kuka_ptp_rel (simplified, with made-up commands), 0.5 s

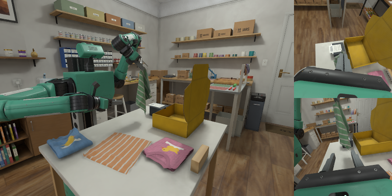R joints 85 65 -84 119 -22 37 -73, 495 -112 189, 1 98 -18, 100 0 1, 50. L joints 152 8 -121 96 117 -108 -50, 501 112 366, 24 68 -70, 94 -35 -1, 2. Torso joints 474. Base. Camera 1094 -590 401, -60 76 -25, 78 62 0

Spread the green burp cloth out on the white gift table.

R: PTP_REL {A1 -2.41, A2 -2.27, A3 0.66, A4 0.38, A5 0.62, A6 -3.04, A7 -1.79}
L: PTP_REL {A1 0.68, A2 5.65, A3 4.21, A4 7.29, A5 -8.07, A6 7.44, A7 -10.93}
L: GRIP(0.5)
SET_torso({t1 -0.9})
